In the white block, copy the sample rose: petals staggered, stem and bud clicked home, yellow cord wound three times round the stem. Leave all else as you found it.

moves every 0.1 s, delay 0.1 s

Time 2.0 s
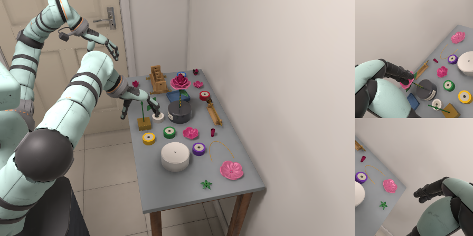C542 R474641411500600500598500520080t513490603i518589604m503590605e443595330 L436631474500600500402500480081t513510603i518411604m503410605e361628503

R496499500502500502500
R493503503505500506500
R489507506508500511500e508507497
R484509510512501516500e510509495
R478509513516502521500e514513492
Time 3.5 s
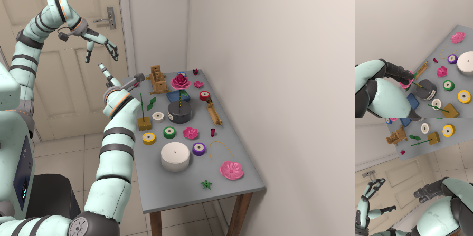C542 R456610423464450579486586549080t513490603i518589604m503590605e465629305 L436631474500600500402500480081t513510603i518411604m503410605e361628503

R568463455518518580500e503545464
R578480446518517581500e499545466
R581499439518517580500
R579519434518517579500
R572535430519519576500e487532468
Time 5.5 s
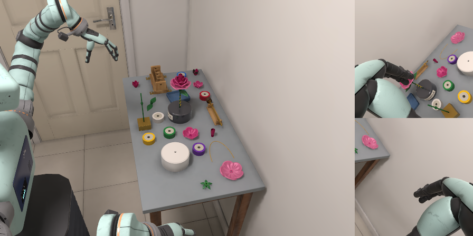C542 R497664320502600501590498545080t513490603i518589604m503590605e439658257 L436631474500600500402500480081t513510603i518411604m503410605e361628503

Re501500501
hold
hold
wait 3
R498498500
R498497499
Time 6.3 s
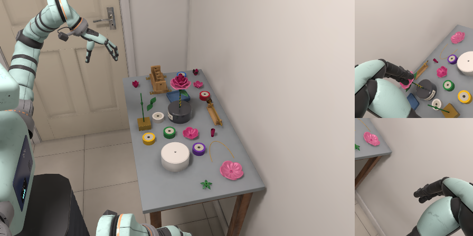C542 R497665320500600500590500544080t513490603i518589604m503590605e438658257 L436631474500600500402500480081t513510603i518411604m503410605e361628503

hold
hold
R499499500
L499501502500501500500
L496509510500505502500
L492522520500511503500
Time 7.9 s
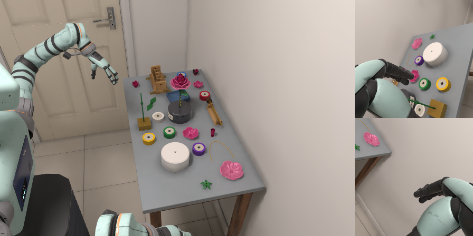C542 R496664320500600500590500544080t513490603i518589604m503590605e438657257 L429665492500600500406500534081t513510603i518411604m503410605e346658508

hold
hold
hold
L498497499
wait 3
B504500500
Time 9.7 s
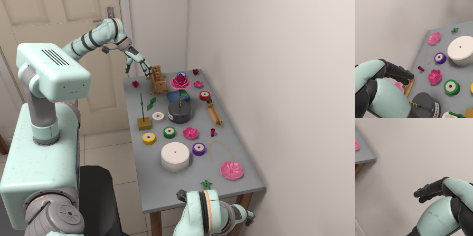C542 R536665334500600500589500546080t513490603i518589604m503590605e479657269 L464665504500600500405500532081t513510603i518411604m503410605e380659518

hold
hold
hold
hold
hold
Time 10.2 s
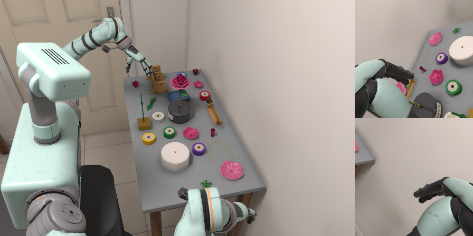C542 R535664333500600500589500546080t513490603i518589604m503590605e479658270 L463664504500600500405500532081t513510603i518411604m503410605e381658518

hold
hold
hold
hold
hold
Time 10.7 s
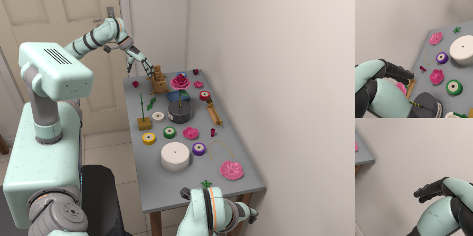C542 R536664334500600500589500546080t513490603i518589604m503590605e479657270 L463664504500600500405500532081t513510603i518411604m503410605e381658518

hold
hold
hold
Li499500500m500506500
Li498500500m500528495
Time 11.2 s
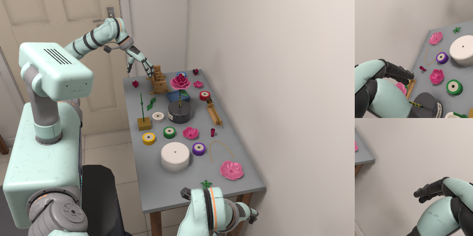C542 R536664334500600500589500546080t513490603i518589604m503590605e479657270 L464664504500600500405500532081t513510603i518411604m503411605e381658518

Li496500500m501547477
Li496500500m501543464
Lm503524466
Lm502508481
Lm500502493
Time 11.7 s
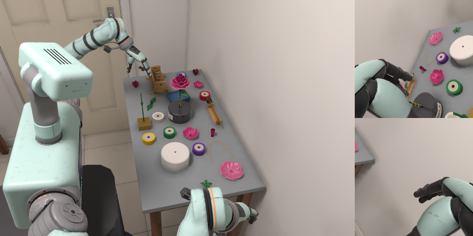C542 R536664334500600500589500546080t513490603i518589604m503590605e479657270 L464664504500600500405500532061t513510603i513412604m505462569e381658518

Lm500501495
L499500499t500498501i500503501
L500509499t500492501i500508499
L500520499t500490498i500512494
L500530499t500488494i500512489
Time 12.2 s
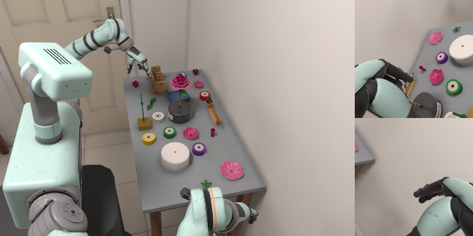C542 R536664334500600500589500546080t513490603i518589604m503590605e479657270 L464668504500600500405500532053t513507604i513419605m505463563e380661518

L500536499i500510488
L499531499i500509492
L499523499t497502492i501510496
L500515499t499504490i501509499
L500509499t499501488i501505500
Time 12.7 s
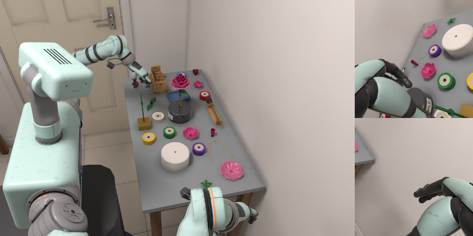C542 R536664334500600500589500546080t513490603i518589604m503590605e479657270 L464684504500600500405500532029t514492601i514436592m505464563e377670516

Lt499494492i500505500
Lt500490495
Lt501490497i500503500
Lt501495499
hold
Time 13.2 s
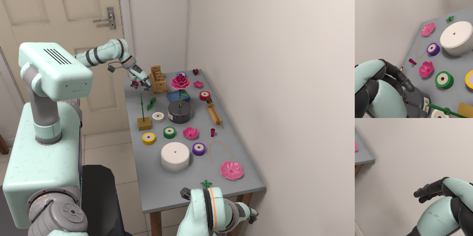C542 R536664334500600500589500546080t513490603i518589604m503590605e479657270 L465686503500600500405500532018t514484591i514443592m505464562e377671516

Lt500498500
Lt500496500
Lt500496500
Lt500497499i500504499m500500499
Lt500499500i500500499m500499500
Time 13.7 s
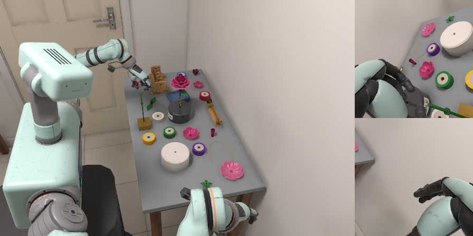C542 R536664334500600500589500546080t513490603i518589604m503590605e479657270 L465686503500600500405500532012t514479590i514445591m505464562e377671516

Lt500499500i500499500m500500501
Lm500500501
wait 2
L498516499499500500500
L498532499498500500500
L499534500
L499531499e498524492
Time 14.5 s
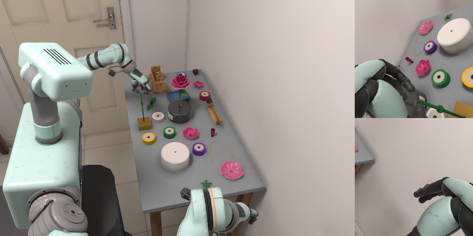C542 R536664334500600500589500546080t513490603i518589604m503590605e479658270 L464695503500600498405500532012t514478591i514443592m505463563e375678513

L499522498
L499513499
L499506499
hold
hold
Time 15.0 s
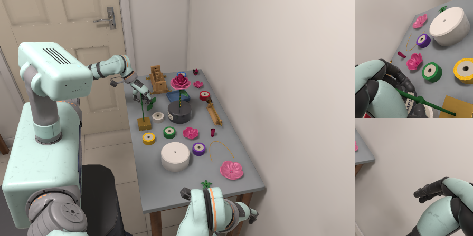C542 R536664334500600500589500546080t513490603i518589604m503590605e479657270 L464705503500600498405501532012t514478591i514443592m505463563e374684511

Lt501497500i500503500
Lt501495500i501505500
hold
Li500505500
Li500505500
Lt500499500i500505500
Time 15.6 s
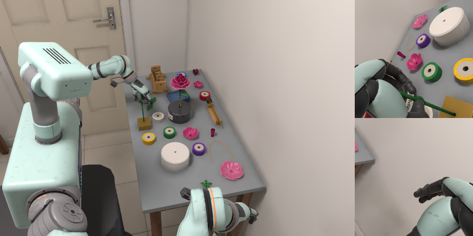C542 R536664334500600500589500546080t513490603i518589604m503590605e479657270 L464704503500600498405500532004t515473591i515448592m505464563e374683511

Lt500498500i501505500
Lt500498500i501505500
Lt500497500i501505500
Lt500501500i500501500
Lt500498498i500502498m500500499
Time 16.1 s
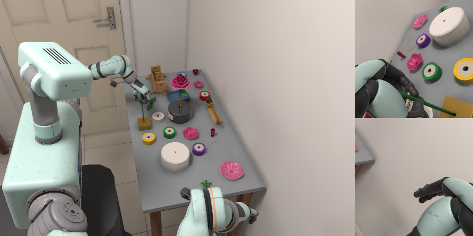C542 R536664334500600500589500546080t513490603i518589604m503590605e479657270 L464704503500600498405501532000t515472591i516454593m505464563e374683511

L499499500t500495497i500504496m500500497
Li501505496
Lt500494498i501506497m500500497
Lm500500497
hold
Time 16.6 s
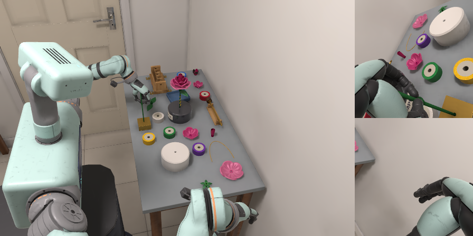C542 R536664334500600500589500546080t513490603i518589604m503590605e479657270 L464705503500600498405501532000t515471590i516454592m505463559e374684511

Lm500500497
L499496500
L499485500
L500473499m500500498
L506462497
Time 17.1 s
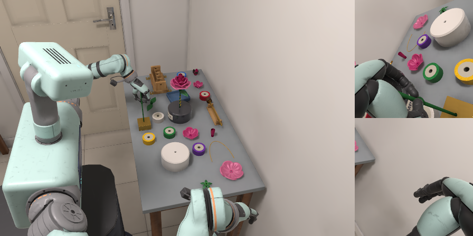C542 R536664334500600500589500546080t513490603i518589604m503590605e479657270 L464700503500600498405501532000t515471590i515454592m505463556e375679513

L514459495
L529470490t501495498i501505498m500499498
L542485486500501500500
Re501500501 L548494485e542464511
L547497483500501499500e543460506
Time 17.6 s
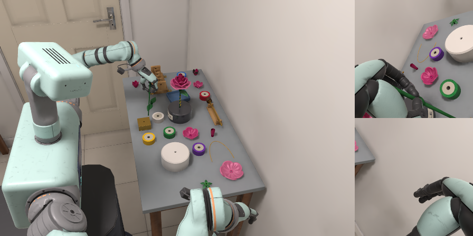C542 R536664334500600500589500546080t513490603i518589604m503590605e479657270 L480686498499600498405499533000t515469590i516456592m505462553e392659520

L541496481501501498500e541473503
Re501500501 L535496479e541503503
L532496470500501498500
L528497461500502499500
L521497453500502499500
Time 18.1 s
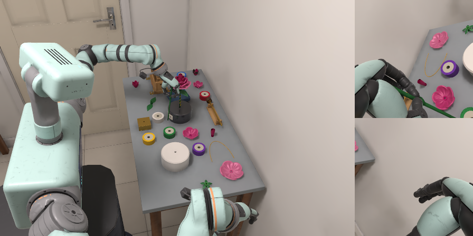C542 R536664334500600500589500546080t513490603i518589604m503590605e479657270 L500685485499600499406499534000t515469590i516456592m505462553e416657521

L513496448500502498500
L507496447500502499500
L503496447500502499500
L500497453
L499497464
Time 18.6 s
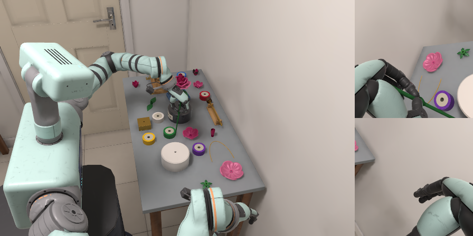C542 R536664334500600500589500546080t513490603i518589604m503590605e479657270 L506684458500600500407500537000t515469590i516457592m505462553e436660516

L500498475500501500500
L500498484
L499498492t501496498i501504498
L498498497499501499500t500498499i500502499m500500501
L498499500t501498499m500500502
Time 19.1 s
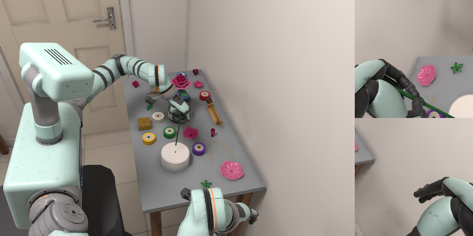C542 R536664334500600500589500546080t513490603i518589604m503590605e479657270 L506683448500600501407500538000t515469590i516456592m505462553e442660513

Lm500501503
hold
hold
hold
L499499501
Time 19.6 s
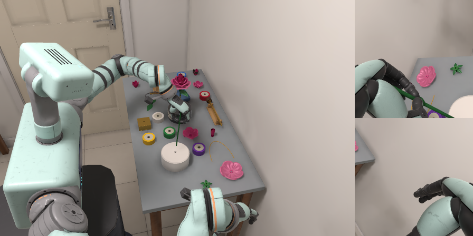C542 R536664334500600500589500546080t513490603i518589604m503590605e479657270 L506684448500600500408500538000t515470590i516456592m505463556e441661513

hold
hold
L498500500
L492506499497500496500e491513503
L486512499495500493500
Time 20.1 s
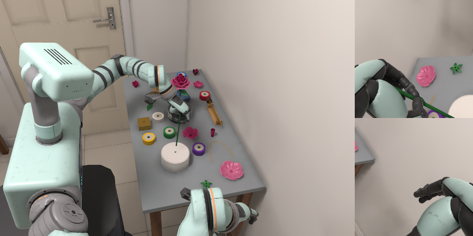C542 R536664333500600501589500546080t513490603i518589604m503590605e479657270 L505685448503600498408503538000t515470590i516456592m505463556e439663514

L488511500496500495500
L494506500
L498505499
L500505499
L500506500
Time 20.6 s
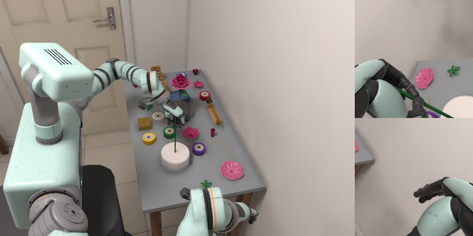C542 R536664334500600500589500546080t513490603i518589604m503590605e479657270 L503690447507600495408508538000t515470590i516456592m505463556e435667516

L499507500
L498504500
hold
hold
hold
L499510500
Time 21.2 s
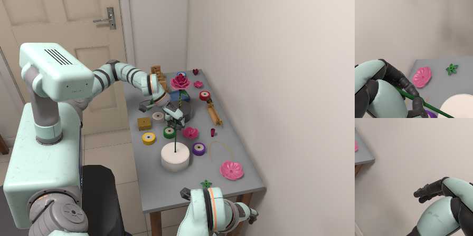C542 R536664334500600500589500546080t513490603i518589604m503590605e479657270 L503692447507600495408508538000t515470590i516456592m505463556e434669516

L499520500
L499517500
L499511500
L498508501
L498509501t500498499m500500501
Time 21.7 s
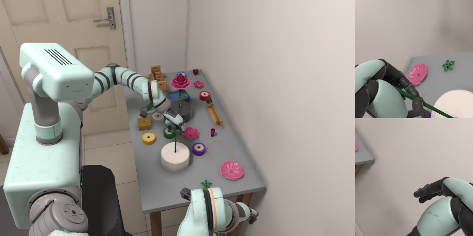C542 R536664334500600500589500546080t513490603i518589604m503590605e479657270 L503699447507600494408509538000t515470589i516456591m505463556e433673515

Lt500497500
Lt500497500i501504499m500499500
Lt500496500m500499498
Li501505499
L499507501t500495500m500500498
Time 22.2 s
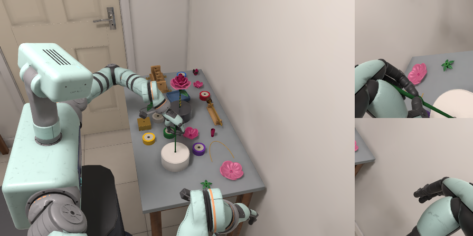C542 R536664333500600501589500546080t513490603i518589604m503590605e479658270 L502700447507600494408509538000t515469588i517456590m505463555e433674515

Lm500500498
hold
L500503501
L500500501
L499496501
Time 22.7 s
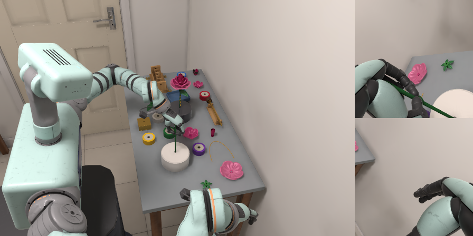C542 R536664333500600501589500546080t513490603i518589604m503590605e479658270 L503700447507600494408508538000t515469589i517456591m505463553e433673515

L499493501
Lt500495498i501506497
R498498500 Lt500494497
Lt500493496i500506496
hold
